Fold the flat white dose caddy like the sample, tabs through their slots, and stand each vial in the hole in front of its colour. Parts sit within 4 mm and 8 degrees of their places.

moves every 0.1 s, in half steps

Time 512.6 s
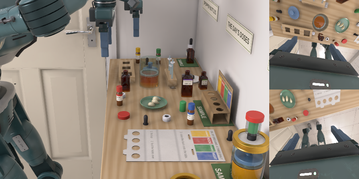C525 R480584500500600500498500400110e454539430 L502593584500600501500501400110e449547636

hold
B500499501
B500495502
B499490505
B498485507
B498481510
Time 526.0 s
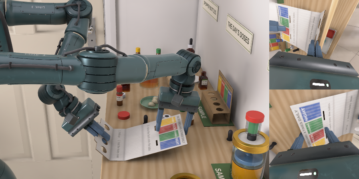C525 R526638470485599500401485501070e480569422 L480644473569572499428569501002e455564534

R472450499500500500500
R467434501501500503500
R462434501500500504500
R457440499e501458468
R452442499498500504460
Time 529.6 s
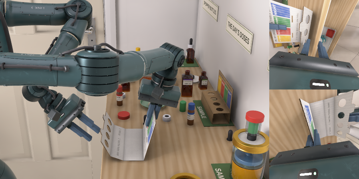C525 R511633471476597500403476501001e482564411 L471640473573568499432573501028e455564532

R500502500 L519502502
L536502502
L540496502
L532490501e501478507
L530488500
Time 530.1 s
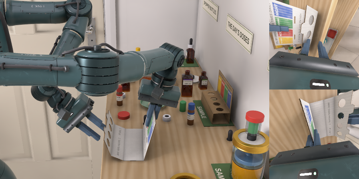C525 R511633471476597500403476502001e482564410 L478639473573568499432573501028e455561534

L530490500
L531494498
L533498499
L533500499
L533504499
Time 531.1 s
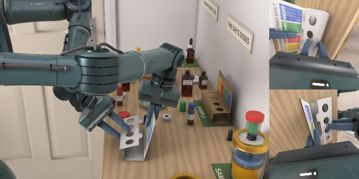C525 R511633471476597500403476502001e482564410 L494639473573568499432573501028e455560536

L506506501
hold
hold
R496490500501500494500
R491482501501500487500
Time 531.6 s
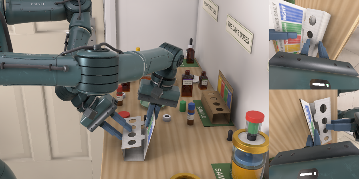C525 R511632471478598500402478502001e482564410 L494639473573568499432573501029e455560536

R491484501501500487500
hold
hold
hold
R496502500501500492500
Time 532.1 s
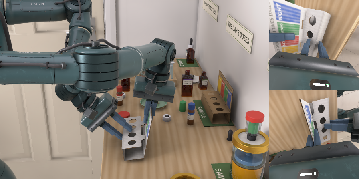C525 R509630471484599500401484502001e482561407 L495639473573568499432573501028e455560536

R489502500501500483500
R487500499502500479500
R489502500501500483500
R494506499500500489500
R498510499 L502504501
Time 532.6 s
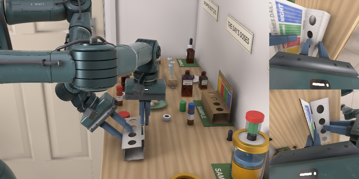C525 R507631471499600500400499502001e482559403 L495639473573568499432573501028e455560536

R500512500
R500514500
L503502499
R498506499501500498500 L507500499
hold
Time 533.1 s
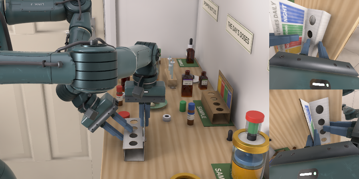C525 R507632471500600500400500502001e482560403 L495640473573568499432573501028e455560535

hold
hold
R502500501500500500500 L500500500500500500500
hold
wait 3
R498504499 L504500500
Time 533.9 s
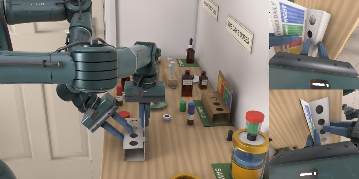C525 R507632471500600500400500502001e482559403 L495639473573568499432573501028e455560535

R497506501502500501500 L507500499
hold
hold
L498492499499500493500
L492486499499500487490
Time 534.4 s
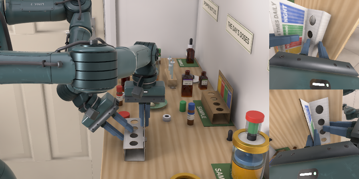C525 R507632471500600500400500502001e482560403 L495639473574568499432574501028e455560535

L487490501499500487485
R496506500 L487500501500500489500
R496506500501500503500 L498504499
R493506501502500505500 L512502498
R489506500501500507500 L515500500
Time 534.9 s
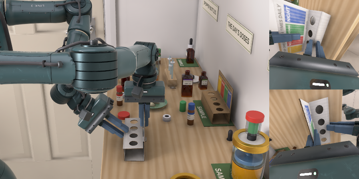C525 R507632471500600500400500502001e482560403 L493638473579562499438579501013e455562535

R485506500502498510500 L517500501
R482506501502498512500 L521500502
R480508502501500513500 L521500502
hold
R480506502 L521500502
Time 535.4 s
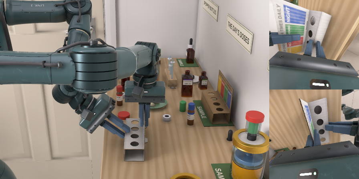C525 R507632471499600500400499502001e482560403 L494638473578563499437578501014e455561535

hold
hold
R486506503502498510500 L514498502
R490506502502498505500 L506498502
R495506502501498503500 L501500503
R499506502501500498500 L497500501
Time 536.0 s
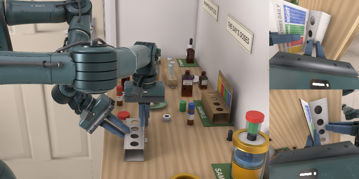C525 R507632471500600500400500502001e482560403 L494638473578562499438578501013e455562535

L497498503
R500506500502500501521 L496500500
L496500500e502492496
R500504500 L494500499
hold
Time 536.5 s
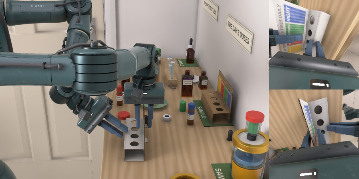C525 R507633471500600500400500502022e482560402 L493638473579562499438579501013e455561534

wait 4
L498502499
hold
L498502499
hold
hold
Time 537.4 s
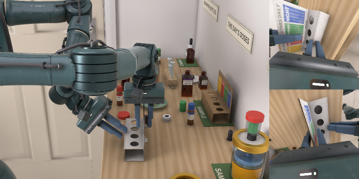C525 R507633471500600500400500502022e481560402 L492638473579562499438579501013e455561534

R500456500 L486466498499500502500
R500410500 L472430499499500506531
R506388501 L473406502501500513500
R518402494499500502522 L482404506500498520500e485424530
R544436469 L489412519492488523500e478430541
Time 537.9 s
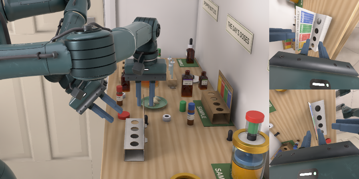C525 R509613470500600501400500502026e481551401 L487621473573568499432573500034e453549539

R565472441 L491430537484476522500
R571494420500500500500 L493460558477464518500
R573498416 L494484574474456515500
R570500417 L494502580472452514500
R565500424 L494506580471450512500e466516575
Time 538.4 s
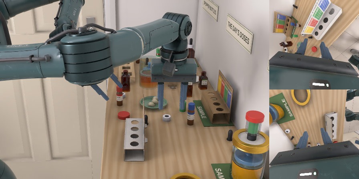C525 R526610452499600500400499502044e480551393 L485612488560580505427558464044e446545556

R542500448 L494508580471450512500e460516572
R515502480 L495506578471452512500e456516568
L494506580471450512500e451520568
L494506580471450512500e446516566
L493508577471452512500
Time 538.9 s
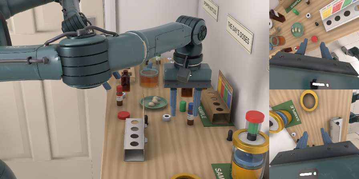C525 R532610445500600500400500502044e479552391 L483614509548587507448535422044e434549575

L493506577471452512500
L493506577471450512500
L495506578471450512500
L496506576472452510500
L495504572474456511500
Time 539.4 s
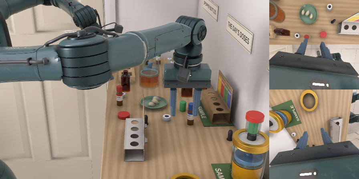C525 R532610445500600500400500502044e479552391 L481615529537593502486508401044e417555588

L496502546484470506500
hold
L500500500500500500500
hold
hold
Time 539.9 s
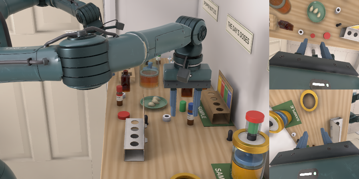C525 R532610445500600500400500502044e479552391 L481615535534594500499500400044e412556591

L509532504500500500488e508502497
L518562508
L521576507
L520570504
L519552502
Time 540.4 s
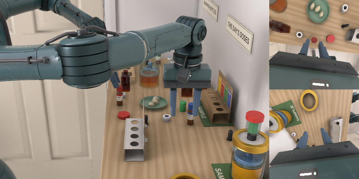C525 R532610445500600500400500502044e479551391 L484628536534594499499500400032e416561589

L513536499500500500484
L507520499
L503510499
L500506500
hold
L500506500500500500495
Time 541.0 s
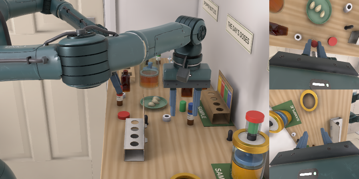C525 R532610445500600500400500502044e479551391 L487634537534594500499500400020e417563588

hold
hold
L500462500
L500418500
L501388498e489450504
L501388494e496446498
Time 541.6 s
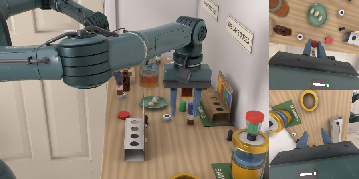C525 R532610445500600500400500502044e479552391 L487623537534594500499500400020e416557589

L506396476
L511410455
L516440426
R500500500 L520468407
L525488395
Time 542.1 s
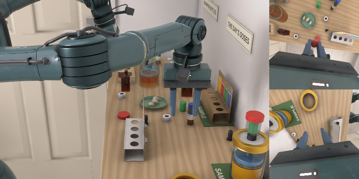C525 R532610445500600500400500502044e479552391 L490600522534594500499500400020e426548581

L526498394e574486429
L524502393e570486423
L523500395e563488418
L524500393e559494414
L523504395e553500412
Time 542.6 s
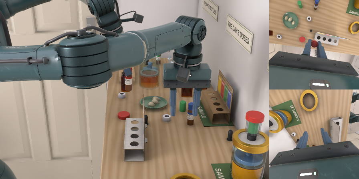C525 R532610445500600500400500502044e479552391 L497600495534594500499501400020e444545561

L520522402e544510417
L518542418e536520426
L513568449e524536454
L505582478e514540478
L501570498
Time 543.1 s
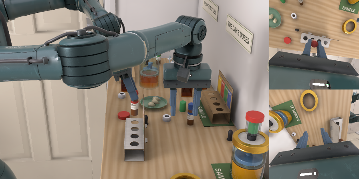C525 R532610445500600500400500502044e479552391 L501613477534594500499501400020e452551545

L500544500
L500520500
L499508502499500502500
hold
hold
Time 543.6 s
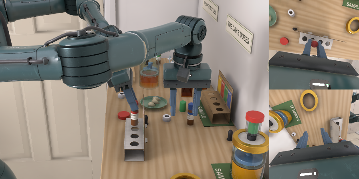C525 R532610445500600500400500502044e479552391 L501619477534594500499500400020e452554545

L500510500
L499522502
L499532502
L500534500
L500540500
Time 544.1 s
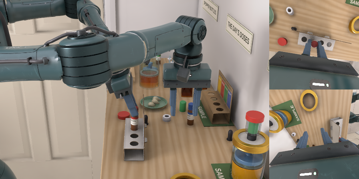C525 R532610445500600500400500502044e479552391 L501625478534594500499500400020e453558545

L500546500
L500542500
L500528500
L500514500
hold
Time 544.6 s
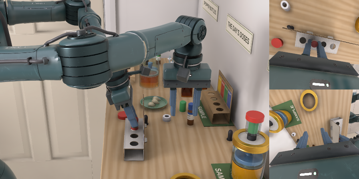C525 R532610445500600500400500502044e479552391 L501633478534594500499500400020e453563544

hold
hold
L500504500500500500510
L500502500500500500509
hold
L500490500
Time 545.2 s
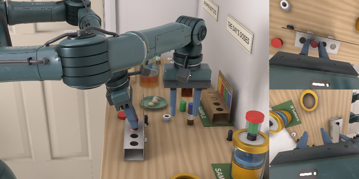C525 R532610445500600500400500502044e479552391 L501634477534594500499500400029e453563544

Re500498500 L500454500e498468504
L500416500500500500515e496448509
L500394500e494440508
L500400500e493448506
L500436500
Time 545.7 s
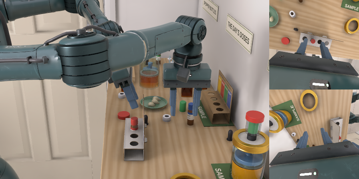C525 R532610445500600500400500502044e479551391 L501616477534594500499500400044e452551545

L500476500
hold
hold
hold
B501504497
